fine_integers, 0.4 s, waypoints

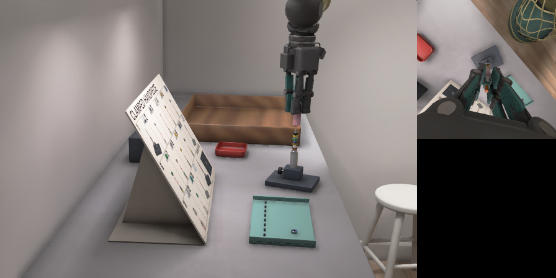R 584 -323 204, 0 0 -100, -21 98 0, 14. Camera 1080 919 497, -21 -94 -28, -98 21 2
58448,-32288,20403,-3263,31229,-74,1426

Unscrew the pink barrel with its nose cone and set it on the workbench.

56431,-36958,21403,7617,30503,-61,944
